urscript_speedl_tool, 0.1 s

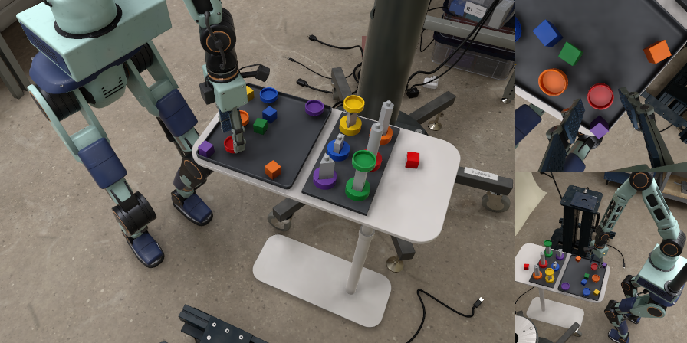R -101 760 700, 0 100 0, 43 0 -90, 63. Base. Camera 1519, -4 79 61, 100 6 0

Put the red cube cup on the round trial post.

speedl(in_tool([0.004, -0.003, 0.056, 0.00, 0.00, 0.00]), a=5)
rq_move(139)
set_base([0.000, 0.000, 0.00])
